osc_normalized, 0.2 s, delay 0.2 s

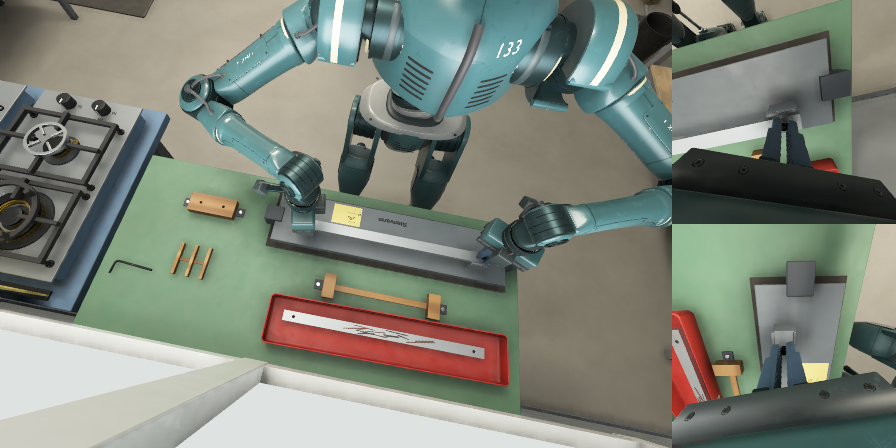R 347 -231 94, 0 0 -100, -98 -20 0, 9. L 353 199 94, 1 0 -100, 46 89 0, 9. Base. Camera 599 -154 770, -36 -1 -93, -17 98 6

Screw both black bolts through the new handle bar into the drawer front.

[-0.001, -0.003, -0.003, -0.001, 0.001, 0.704, 0.57, 0.000, 0.000, 0.000, 0.002, 0.000, 0.708, 0.57, 0.000, 0.000, 0.000]
